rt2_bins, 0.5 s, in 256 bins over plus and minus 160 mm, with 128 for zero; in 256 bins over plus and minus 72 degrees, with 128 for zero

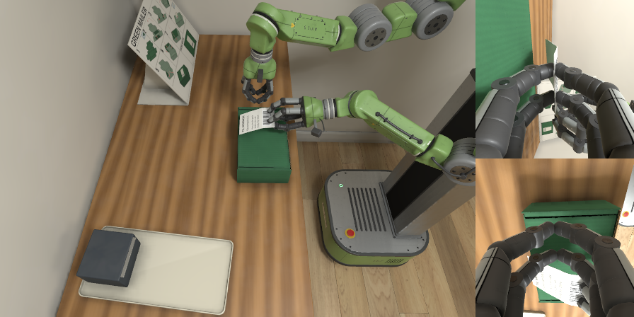R 615 -61 154, 4 0 -100, -100 2 -4, 0, tips 19 -7 146, 18 6 146, -18 9 146, -18 -4 145. L 569 26 152, 97 -1 -24, 24 0 97, 0, tips 19 5 146, 18 -5 146, -18 -3 146, -18 7 145. Base. Camera 664 648 867, 1 -55 -83, -100 -1 0

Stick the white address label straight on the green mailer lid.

0 134 136 128 128 129 129 255 128 128 128 128 128 128 128 128 128 128 128 128 119 127 127 128 128 128 255 128 128 128 128 128 128 128 128 128 128 128 128 128 128 128
